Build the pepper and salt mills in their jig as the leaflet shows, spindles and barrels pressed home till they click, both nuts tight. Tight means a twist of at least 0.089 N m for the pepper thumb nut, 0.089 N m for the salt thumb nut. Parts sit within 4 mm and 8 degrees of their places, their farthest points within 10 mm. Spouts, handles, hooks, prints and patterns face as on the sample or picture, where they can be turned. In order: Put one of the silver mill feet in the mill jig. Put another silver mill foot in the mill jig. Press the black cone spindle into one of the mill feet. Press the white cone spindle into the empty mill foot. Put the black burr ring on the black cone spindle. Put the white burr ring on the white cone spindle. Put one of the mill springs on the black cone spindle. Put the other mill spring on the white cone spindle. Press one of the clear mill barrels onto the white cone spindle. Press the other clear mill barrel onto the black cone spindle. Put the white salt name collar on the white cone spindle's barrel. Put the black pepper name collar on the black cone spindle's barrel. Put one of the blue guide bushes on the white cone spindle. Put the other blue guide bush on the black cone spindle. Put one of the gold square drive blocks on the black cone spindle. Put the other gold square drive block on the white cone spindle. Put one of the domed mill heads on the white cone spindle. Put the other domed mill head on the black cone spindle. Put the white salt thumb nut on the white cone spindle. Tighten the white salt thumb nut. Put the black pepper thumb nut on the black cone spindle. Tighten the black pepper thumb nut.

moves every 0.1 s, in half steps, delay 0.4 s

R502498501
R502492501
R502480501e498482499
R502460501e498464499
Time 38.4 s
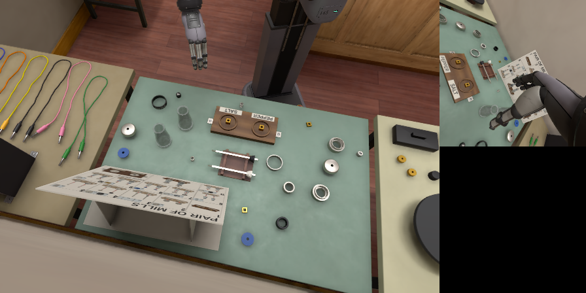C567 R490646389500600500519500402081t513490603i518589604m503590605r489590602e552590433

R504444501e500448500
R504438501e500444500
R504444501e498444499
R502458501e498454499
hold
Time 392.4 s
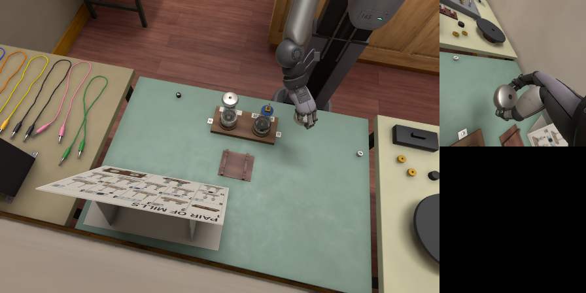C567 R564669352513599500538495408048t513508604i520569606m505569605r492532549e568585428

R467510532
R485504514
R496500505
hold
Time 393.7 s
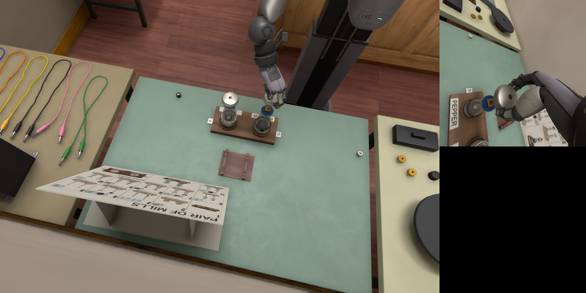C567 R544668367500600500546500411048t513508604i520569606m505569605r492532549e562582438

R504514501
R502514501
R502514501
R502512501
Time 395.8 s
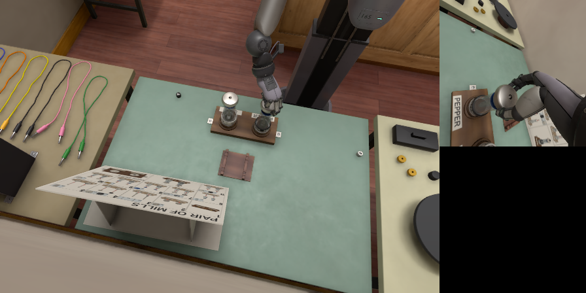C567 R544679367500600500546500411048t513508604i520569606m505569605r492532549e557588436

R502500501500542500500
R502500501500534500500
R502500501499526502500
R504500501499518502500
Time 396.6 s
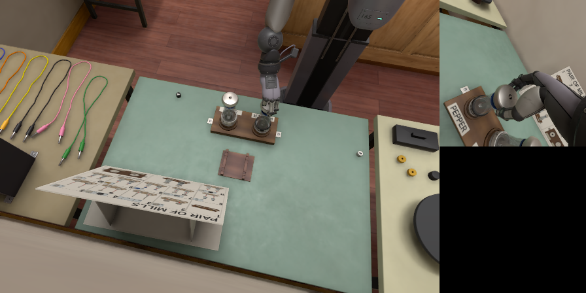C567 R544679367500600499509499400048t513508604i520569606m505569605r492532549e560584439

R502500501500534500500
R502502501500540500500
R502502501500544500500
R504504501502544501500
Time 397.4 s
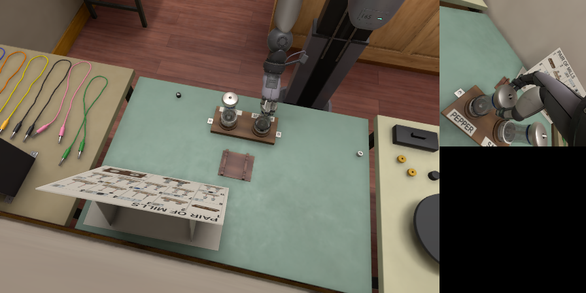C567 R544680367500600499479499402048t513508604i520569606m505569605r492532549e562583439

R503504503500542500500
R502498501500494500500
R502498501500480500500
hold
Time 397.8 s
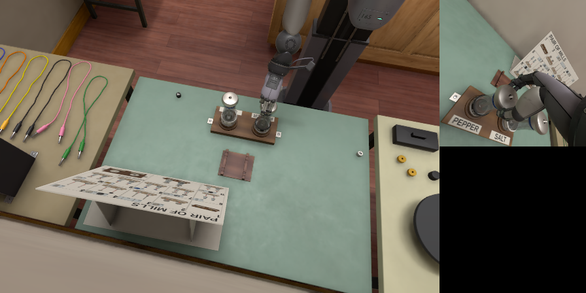C567 R544681367500600500456500410048t511509604i520569606m505569605r492532549e565581436

hold
hold
R504498501500486500500
R502498501500472500500
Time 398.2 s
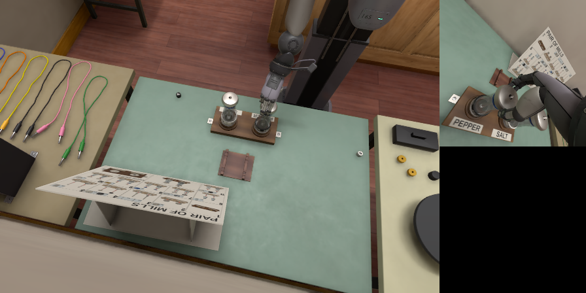C567 R544681367500600499454500411047t509509604i521568606m505569605r492532549e567581435

R502500501500460500500
R502502501500454500500
R502502501500454500500
R502502501500456500500
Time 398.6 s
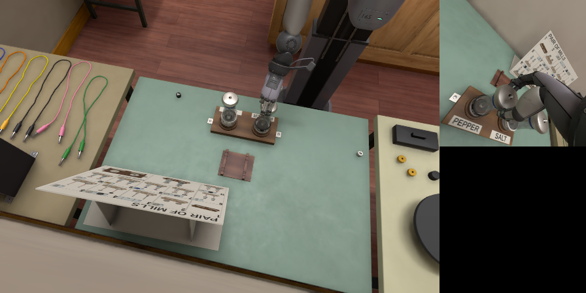C567 R544681367500600499459500409047t511509604i520569606m505569605r492532549e566581436

R502502501500470500500
hold
hold
R504502501500498500500
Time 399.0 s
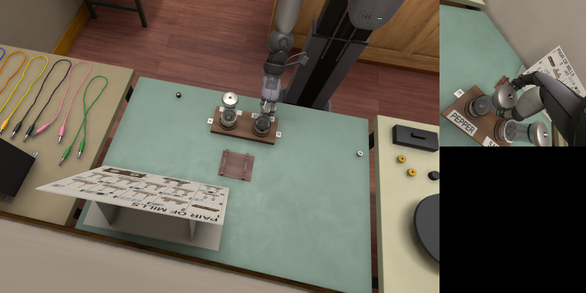C567 R544681367500600499482500402047t512509604i520569606m505568605r492532549e561583438

hold
hold
hold
Rt501512499i499494500m500494499
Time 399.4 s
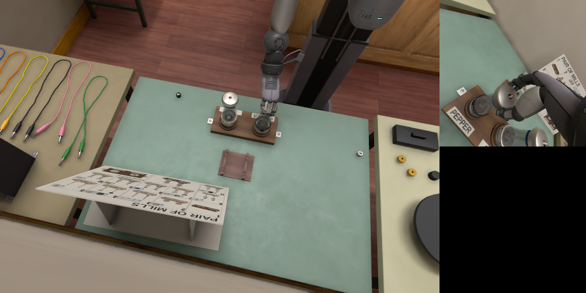C567 R544681367500600499492499400047t513508604i520569606m505568605r492532549e559584439

Rt500499500i500499500m500499500
R502502501t500498500i500501500m500501500
Rt500498500i500503500m500503500
Rt500497500i500504500m500504500
Rt500493500i500508500m500508500r500500502
Rt500490500i500511500m500512500r500501504
Rm500509500
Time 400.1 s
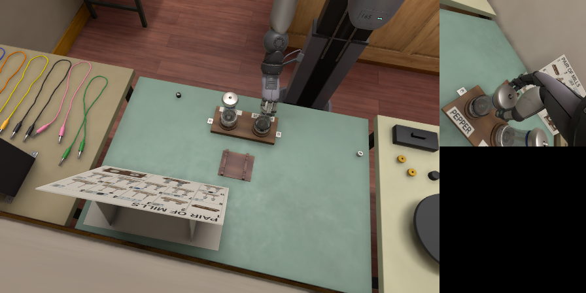C567 R544681367500600499493499400051t512506604i520570606m505569605r492532549e559584440

Rt500496500r500501504
Ri499500500r500501503
hold
hold
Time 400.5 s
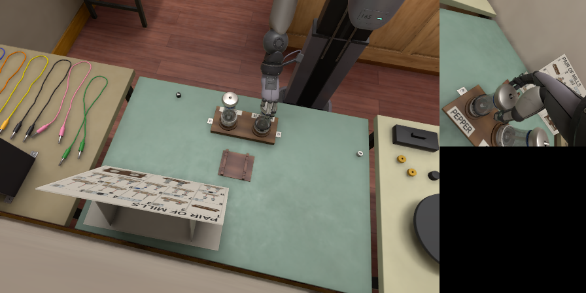C567 R544682367501600499493499400066t512500604i520578606m505578606r492532551e559584439

hold
hold
R504498499
hold
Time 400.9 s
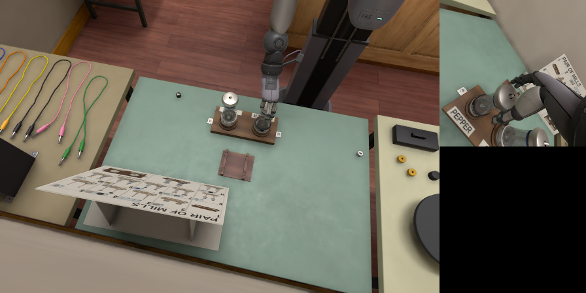C567 R544682367500600499492499400074t512496604i520582606m505582605r492533555e559584439

hold
R502478499
R502458499
R509438498
R519434499e570458498
R527446500e564464496
R530462499e549474496
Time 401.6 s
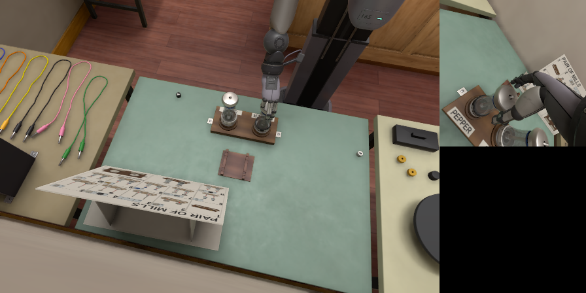C567 R544680366501600499493499400074t512496604i520582606m505582605r492533555e559584439

R524478497e528486498
R513490498e513494500
Re504500499
hold
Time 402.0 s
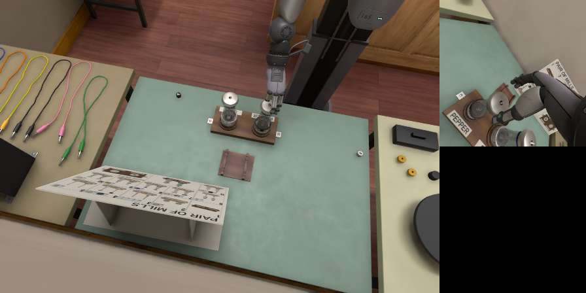C567 R547671366500600499492499400074t512496604i520582606m505582605r492533555e569578439

hold
hold
R526498495500498500500t500508500i500494500m501492500
R553500489t500512500i500490500m501488500
R587510482500496500500t500511500i500491499m500488500
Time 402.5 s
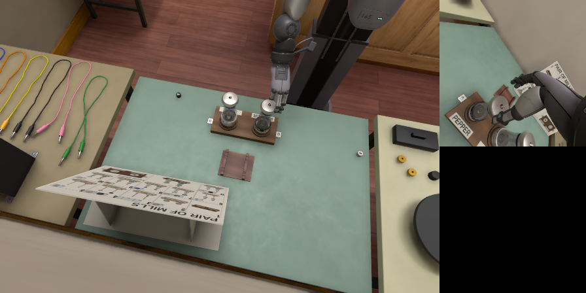C567 R549669366501600499492499400074t512496604i520582606m505582605r492533555e573576439

R609524477502494501500t500510500i500491500m500488500
R621542472502492501500t500509500i500491500m500495500
R624554469500490500500t500504500i500496500m500495500
R623562466500490500500t500503500i500496500
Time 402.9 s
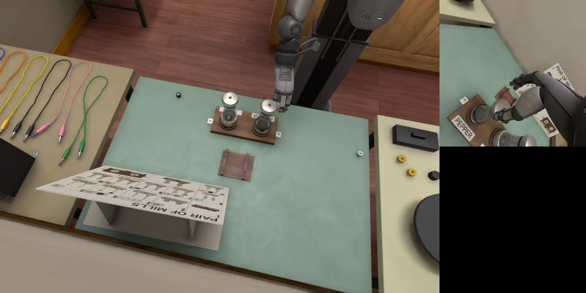C567 R553669365501600499493499400057t512504605i519575606m506574605r492533555e574576439

R621566466500490500500
R620570463500490500500t501508499i500494499m500495499r500501499
R620572463500490500500t501503499i500498499m500498499r500501500
R619574461498488499500t500501500i501500500m500501500r500500501e495572419
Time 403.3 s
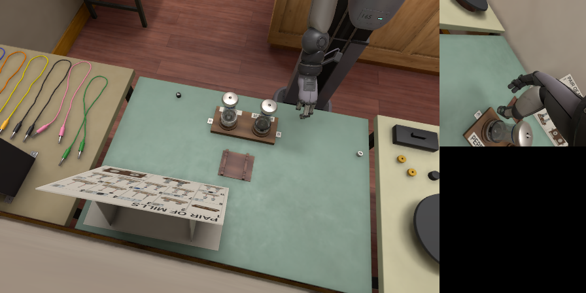C567 R572676360500600500498500400041t512513605i519566606m505565606r492533555e575577435

R618574463498488499500t500497500r500500501e510574417
R616574462498490499500e525576418
R618574463500490500500t500499500e545574422
R622570464500492500500e562572427
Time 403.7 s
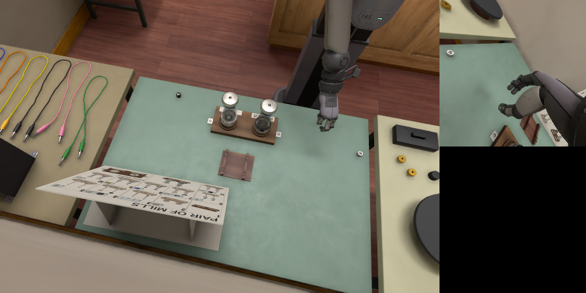C567 R590688355500600501503501400032t513517604i519562605m505562605r492534555e573585424

R624566464500492500500e574568435
R623556468498492499500e581560445
R616548475e584552457
R599534482e572540470
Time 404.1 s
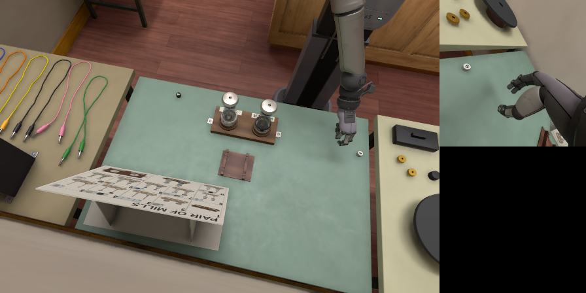C567 R609700348499600501509501400036t513515604i520564606m505564605r492534556e576596411

R574522489
R545510495
hold
R508500500
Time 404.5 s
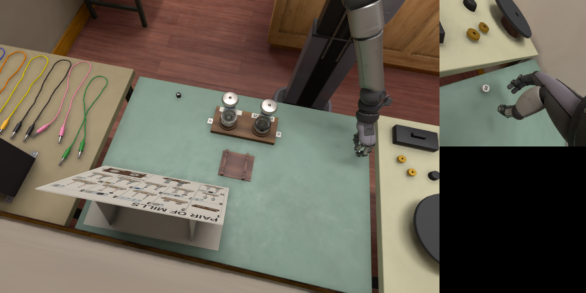C567 R628709343499600500513500401036t513515604i520564606m505564605r492534556e589606401

hold
hold
hold
hold
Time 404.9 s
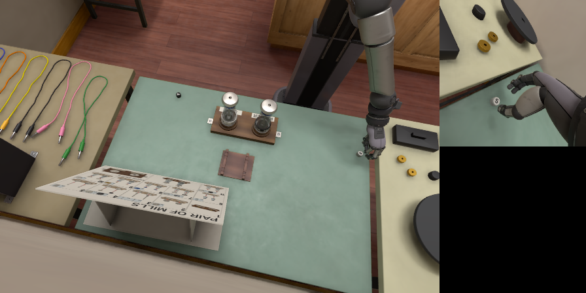C567 R635711342500600500513500401036t513515604i520564606m505564605r492534556e597610399

R499498502
hold
R498498501
R499498502
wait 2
R500518500
R500538500
R500552500
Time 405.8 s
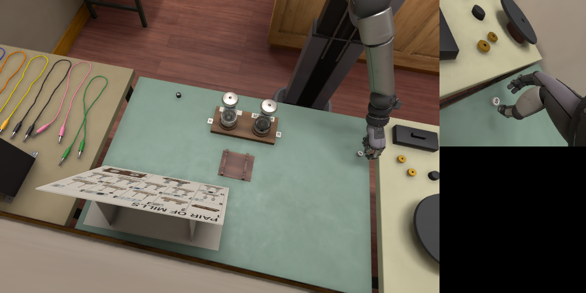C567 R635711342500600500513500401036t513515604i520564606m505564605r492534556e596610399

R501554502
R501544502
R501534502500500500500
hold
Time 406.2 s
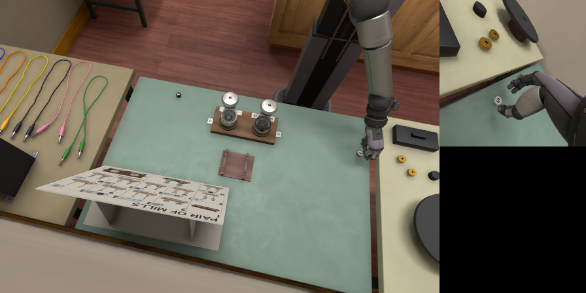C567 R635714342500600500513500401036t513515604i520564606m505564605r492534556e596612398

hold
R502502501
hold
hold
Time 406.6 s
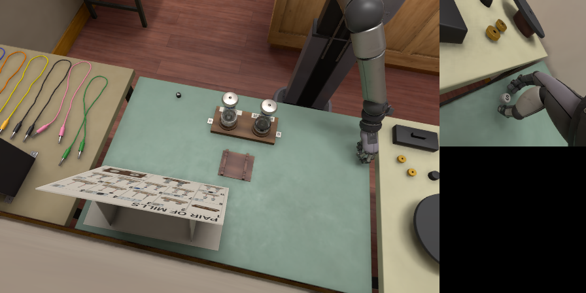C567 R635721342500600500513500401036t513515604i520564606m505564605r492534556e596619396

hold
Rt500505500i500494500m500495500
hold
Ri499494500m500495500
Rt500504500i499494500m500495500
Ri500494500m500495500
